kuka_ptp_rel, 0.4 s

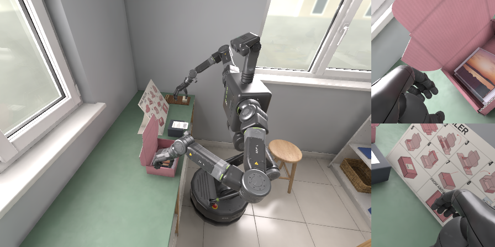R joints 20 106 -47 114 124 -21 -28, 358 -423 884, -1 14 -99, 94 34 4, 73, tips 15 3 125, 21 90 125, 4 91 125, -13 91 122, -27 90 108. L joints 41 72 -41 120 63 -61 24, 440 298 902, 0 0 -100, -94 34 0, 31, tips 15 -24 124, 21 -70 126, 4 -70 125, -12 -70 122, -27 -73 109. Torso joints 276. Base. Camera 368 871 1611, -3 -79 -61, -100 2 3

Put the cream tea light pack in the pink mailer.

R: PTP_REL {A1 13.05, A2 1.70, A3 -15.58, A4 -11.50, A5 15.01, A6 -4.59, A7 -12.35}
R: GRIP(73.2)
L: GRIP(31.2)
